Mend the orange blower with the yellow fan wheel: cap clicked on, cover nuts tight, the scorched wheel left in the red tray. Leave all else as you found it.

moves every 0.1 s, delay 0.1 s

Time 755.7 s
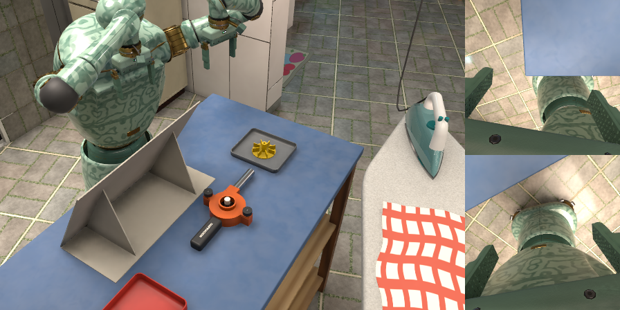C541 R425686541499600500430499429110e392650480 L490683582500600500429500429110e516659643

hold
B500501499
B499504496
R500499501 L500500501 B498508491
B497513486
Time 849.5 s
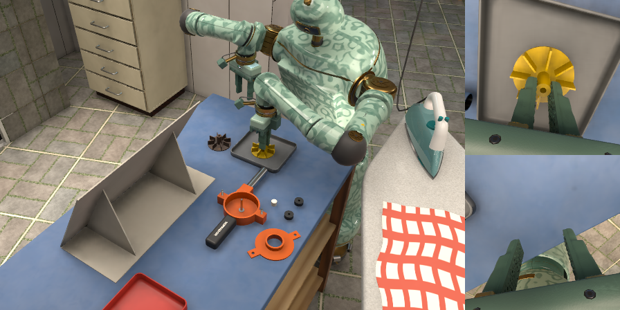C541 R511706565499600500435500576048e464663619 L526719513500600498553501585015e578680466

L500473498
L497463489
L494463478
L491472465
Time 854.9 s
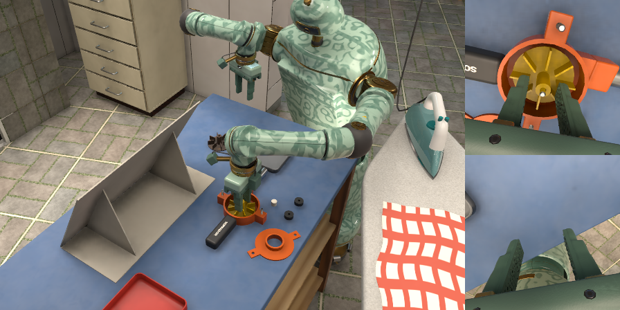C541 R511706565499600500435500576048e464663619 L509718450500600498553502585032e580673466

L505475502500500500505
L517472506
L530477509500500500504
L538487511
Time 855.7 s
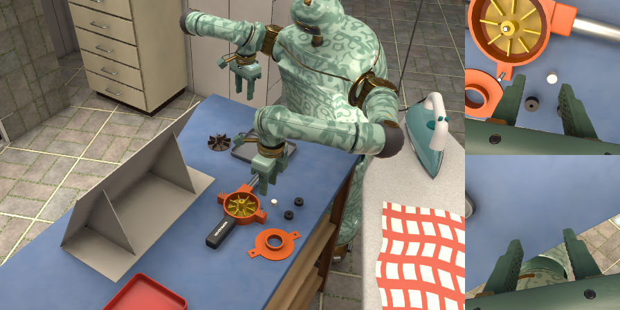C541 R511706565500600500435500576048e464663619 L529708456500600498553502585040e601668460

L506500502501500499503
hold
hold
hold
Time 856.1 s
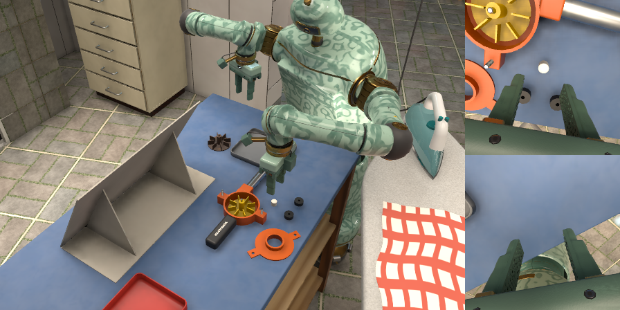C541 R511706565499600500435500576048e464663619 L531708456500600498553501585043e602669460

hold
L500511501500500500493
L501523501500501501487
L501529500
L501529500499500500500
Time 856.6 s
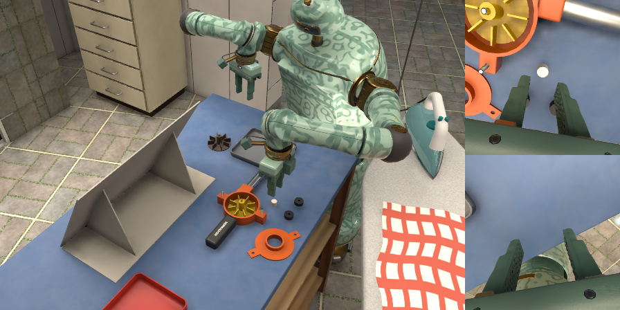C541 R511706565499600500435500576048e464663619 L531716457500600499553501585030e603673459

L501525501
L501518501
L501509500
L500503500
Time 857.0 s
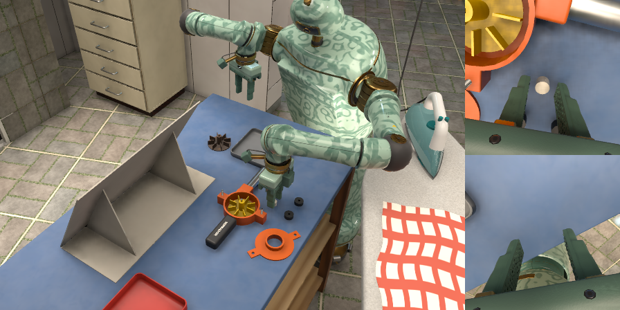C541 R511706565499600500435500576048e464663619 L531724457500600498553502585030e604678458

hold
L500499501500500500470
hold
hold
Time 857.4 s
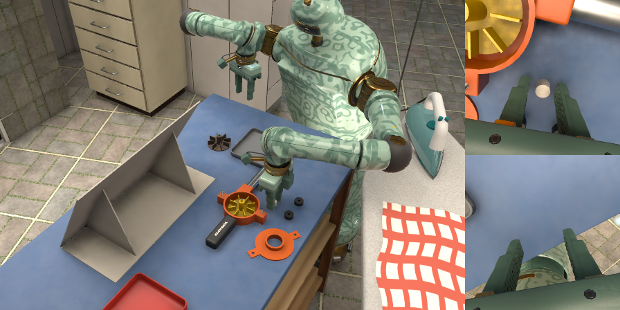C541 R511706565499600500435500576048e464663619 L531724457500600498553502585015e603678458

hold
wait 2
L500486500
L498472499
L487463497
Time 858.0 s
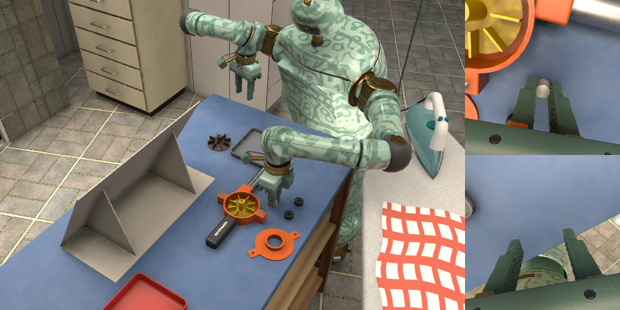C541 R511706565499600500435500576048e464663618 L531721456500600498553502585015e603675458

L475463494
L463472490500500500500
L457484488
L461494489
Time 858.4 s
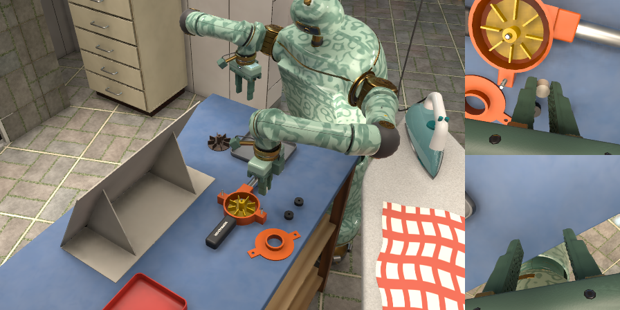C541 R511706565499600500435500576048e464663618 L519707453501600499553501585015e587667464

L469499492
L483500495
hold
hold
